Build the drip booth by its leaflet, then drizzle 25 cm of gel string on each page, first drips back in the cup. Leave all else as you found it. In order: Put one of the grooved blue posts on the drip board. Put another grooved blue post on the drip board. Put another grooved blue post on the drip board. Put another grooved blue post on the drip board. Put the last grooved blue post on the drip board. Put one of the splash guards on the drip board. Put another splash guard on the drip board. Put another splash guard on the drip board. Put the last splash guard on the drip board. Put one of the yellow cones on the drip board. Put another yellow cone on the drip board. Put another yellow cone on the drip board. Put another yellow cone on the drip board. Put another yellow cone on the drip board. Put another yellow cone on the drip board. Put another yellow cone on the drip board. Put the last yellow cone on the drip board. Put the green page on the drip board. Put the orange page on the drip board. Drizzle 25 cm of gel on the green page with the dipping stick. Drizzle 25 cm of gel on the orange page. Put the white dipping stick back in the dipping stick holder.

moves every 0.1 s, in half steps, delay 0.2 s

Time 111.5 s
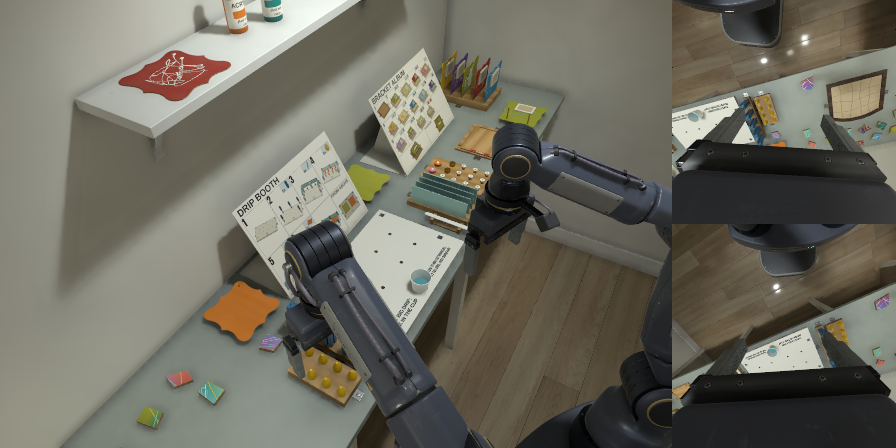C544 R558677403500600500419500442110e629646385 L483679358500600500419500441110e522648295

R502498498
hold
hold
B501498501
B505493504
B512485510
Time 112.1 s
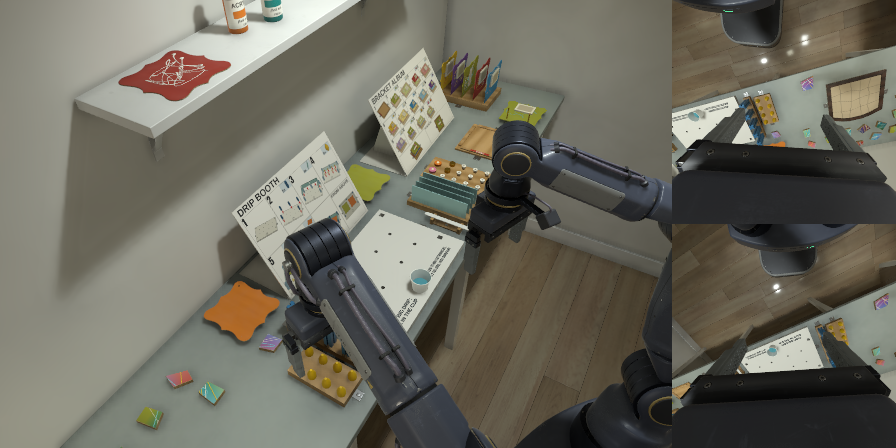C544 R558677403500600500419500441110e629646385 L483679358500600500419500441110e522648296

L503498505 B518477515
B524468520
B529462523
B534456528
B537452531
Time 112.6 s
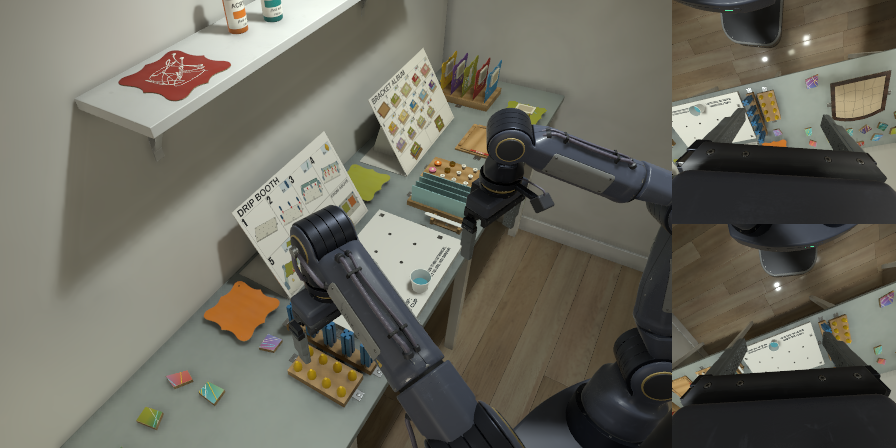C544 R558677417500600500422500437110e630646403 L486679367500600500422500437110e528648307

B541448534
B544445535
B544444535
B545443536
B543445535
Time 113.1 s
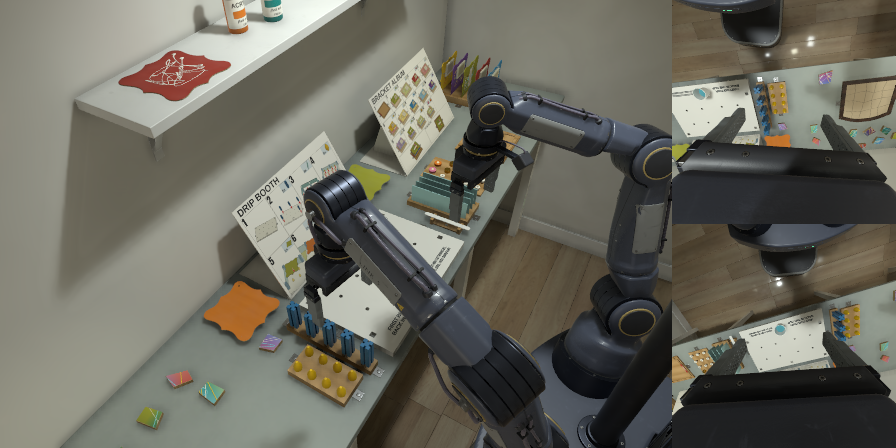C544 R554677444500600500431500428110e628646439 L489679386500600500431500428110e538648332

B542447534
B540449533
B535455529
B531460525
B526466521
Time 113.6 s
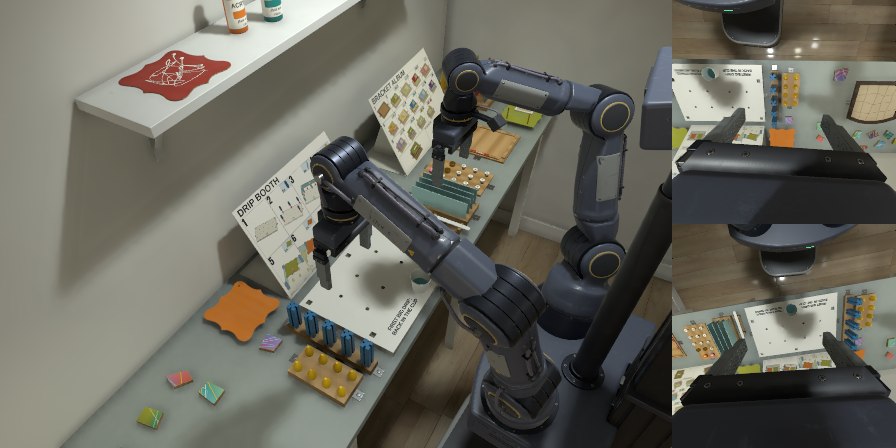C544 R548677471500600500440500420110e622646474 L491679406500600500440500420110e546648357

B519474516
B513482512
B507491506
hold
hold
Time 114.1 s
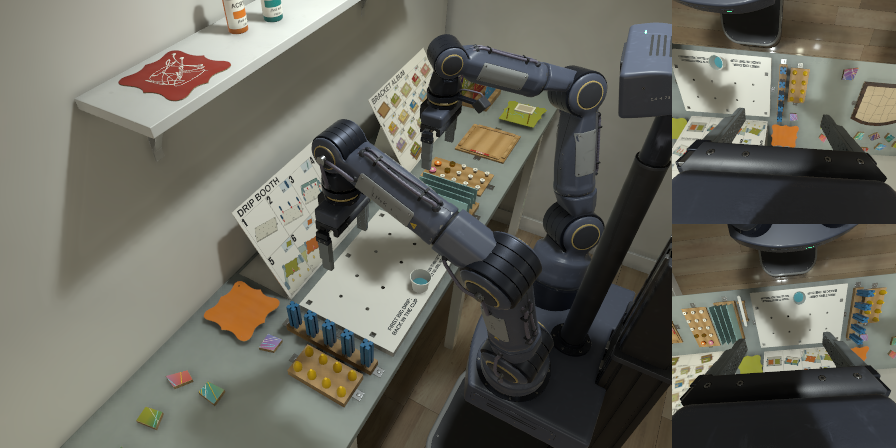C544 R545677483500600500444500417110e618646490 L491679414500600500444500417110e548648369

hold
hold
hold
R508516515502500502460 L493516507502500502460
R515534535502500502460 L482538514501500504460
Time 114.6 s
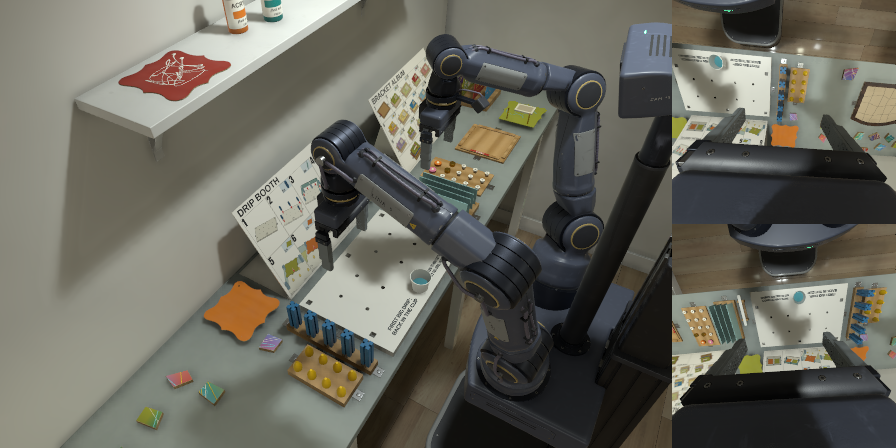C544 R545677483500600500444500417110e618646490 L490679414500600500444500417110e548648369

R524552556501500504460 L471560522503500505460
R526564568503500507500 L463576529505500507500
R530574575505500507460 L457586532505500509460
R531576579505500507460 L455588532505500509460
R531576579505500507460 L453590534507500509500
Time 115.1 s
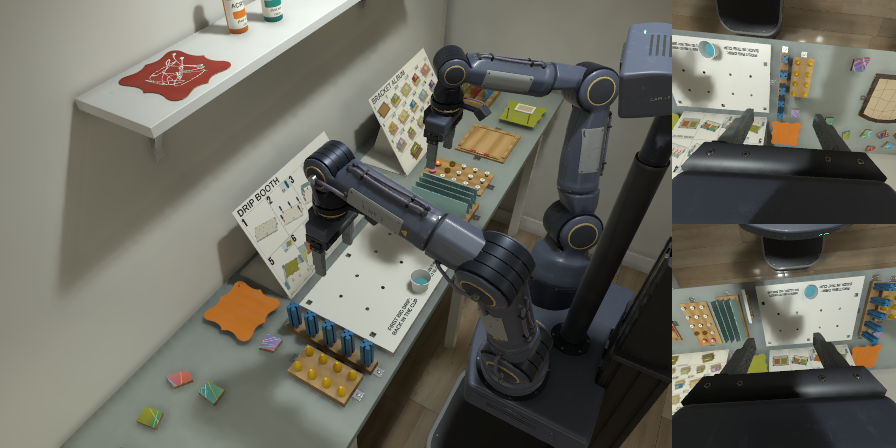C544 R550691497496600502444500417068e629646493 L482695420496600503444500417071e546648371

R529574577505500507460 L455588532507500509500
R530574575505500507500 L455588532507500509500
R529576579505500507500 L455588532507500509500
R529576579505500507500 L455588534507500509500
R529574577503500507500 L455586532505500509500
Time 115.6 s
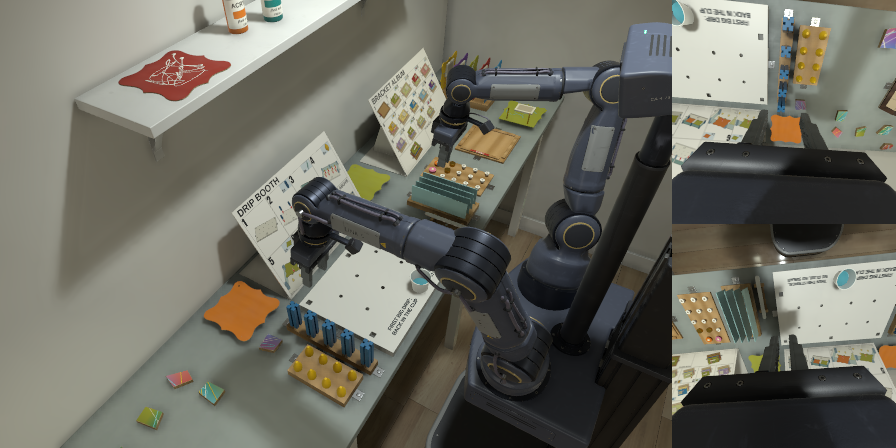C544 R557712517490599507444500417014e638647494 L470719429489599508444500417045e537651376

R529574577503500507500 L453588532505500509500
R529576577505500507500 L453588532507500509500
R530574575505500507500 L455584530507498509500
R530574575505500507500 L462576527505498509500
R529574577505500507500 L471558522503500507500
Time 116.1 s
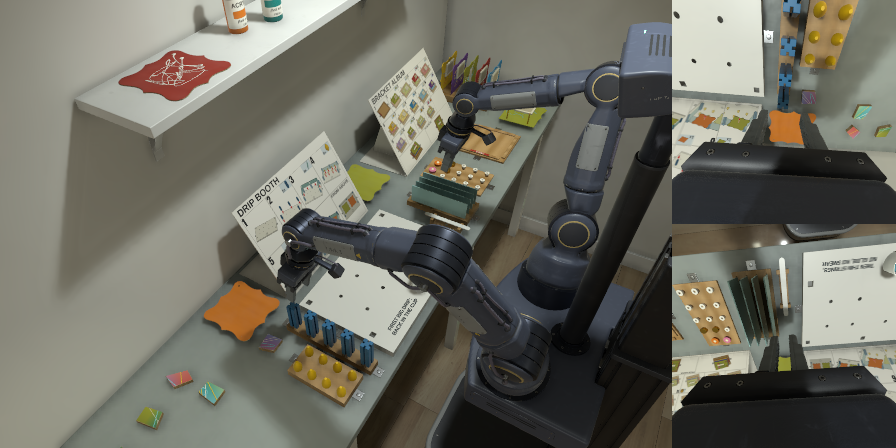C544 R564732538485598510444499417014e638647496 L458742438482598513444500417045e526657384

R529576577505502507500 L482542514503500505500
R528572573505502507500 L491524505
R526568568505500505500 L498516500
R519556549503500505500 L500508500
R510542528504500503500 L502506500
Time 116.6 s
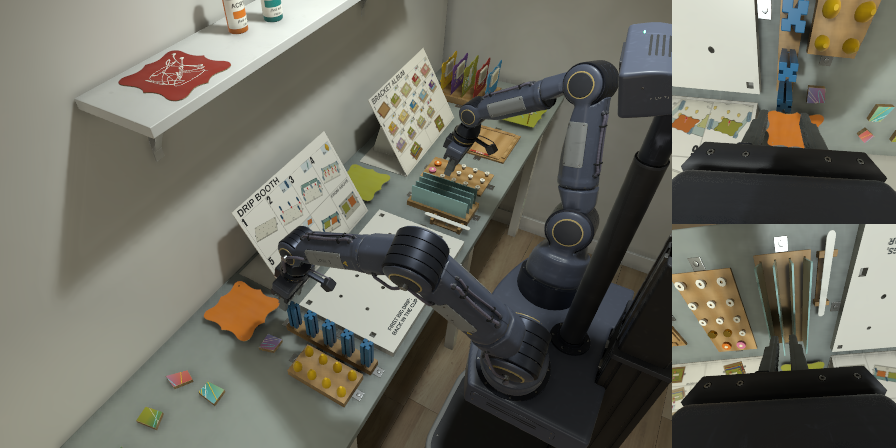C544 R572752557480597513444500417014e629650504 L453753441479597515444500417045e520661388

R505526511
R502516502 L502500498
R500510498
R500506498
hold
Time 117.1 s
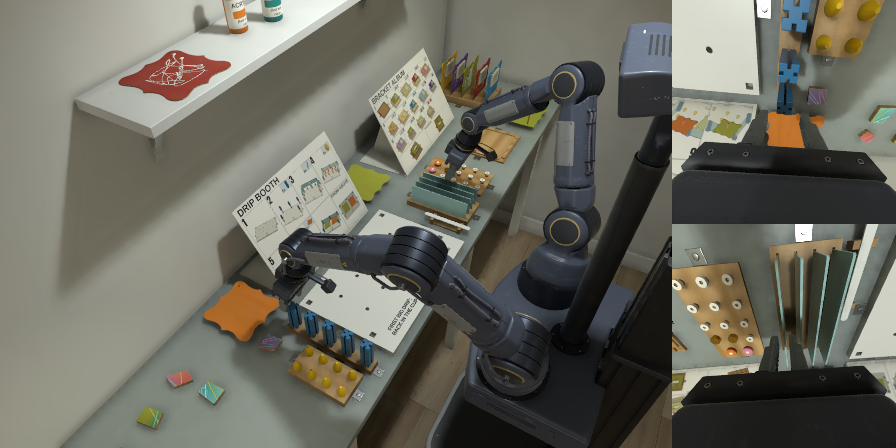C544 R573759561479597515444500417014e626652508 L453754441479597515444500417045e520661389

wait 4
R503498496 L503498496
hold
hold
hold
L502514500
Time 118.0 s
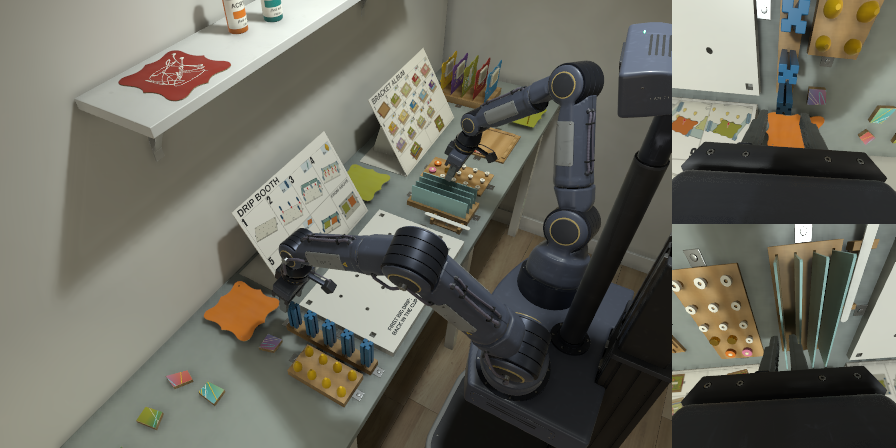C544 R573759561479597515444500417014e626652508 L453754441479597515444500417045e520661388

L502530500500502502500
L500548498
L500552498
L502544498
L502532498
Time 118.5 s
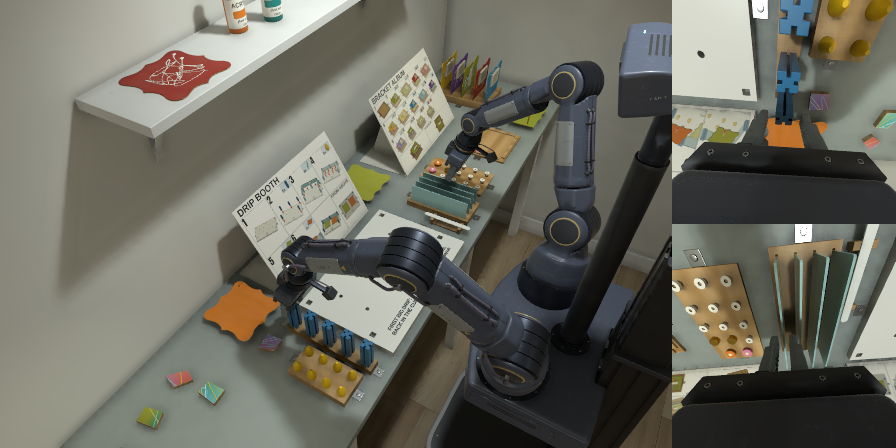C544 R573759561479597515444500417014e626652508 L453762441478597515444500417045e517664390

L502516498
hold
hold
L500498500500500500460
L500498500500500500460
L502498498500500500460
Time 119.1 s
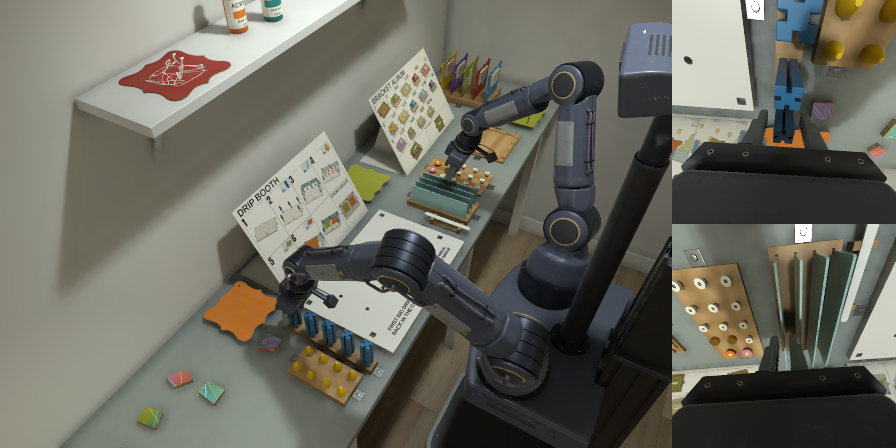C544 R573759561479597515444500417014e626652508 L453767441478597515444500417045e516665391

L502498498
L502498498500500500463
hold
hold
hold
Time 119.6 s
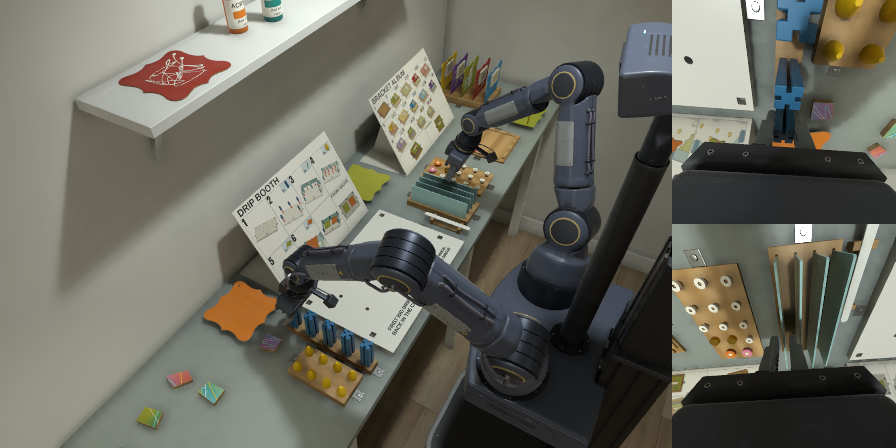C544 R573759561479597515444500417014e626652508 L453767441478597514444500417023e516665391

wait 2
L500474500
L500450500
L502428500
L507426507
L523442534
L541466563
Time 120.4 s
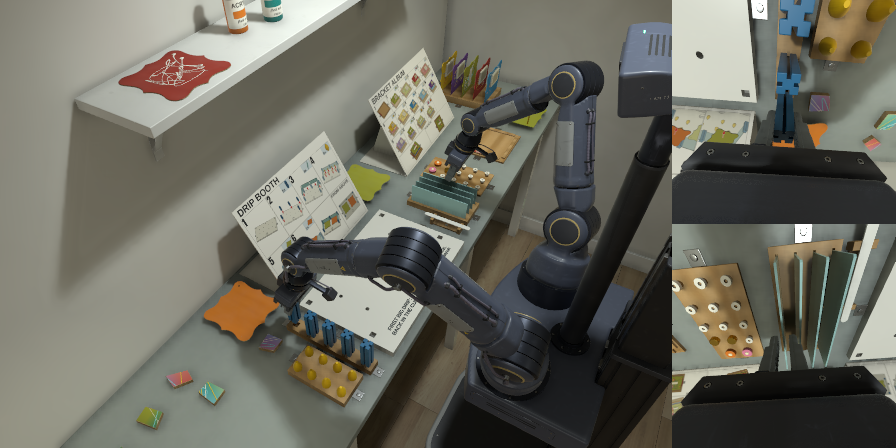C544 R573759561479597515444500417014e626652508 L453756441478597514444500417023e520661389

L553484582
L558494591
L561500594
L563500596
L563500594
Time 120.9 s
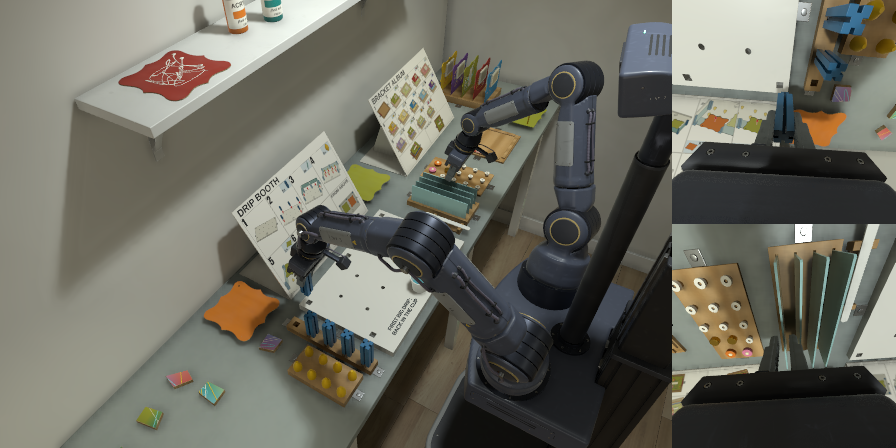C544 R573759561479597515444500417014e626652508 L465750460478597514444500417023e524659399

L561500594
L561500594
L559500593e512518560
L561500594e513520563
L560500591e517522565
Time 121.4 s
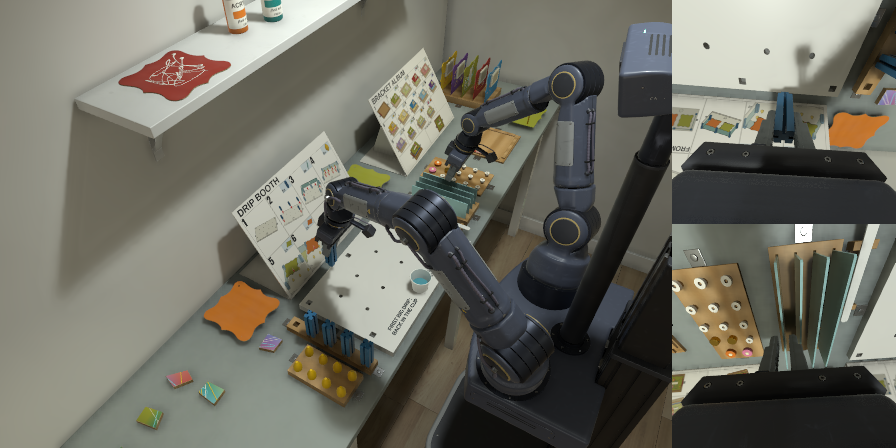C544 R573760561479597515444500417014e626652508 L481750485478597514444499417023e528662415

L562500592e523526568
L560500591e524530570
L560500591e526534570
L561500594e528540573
L561500594
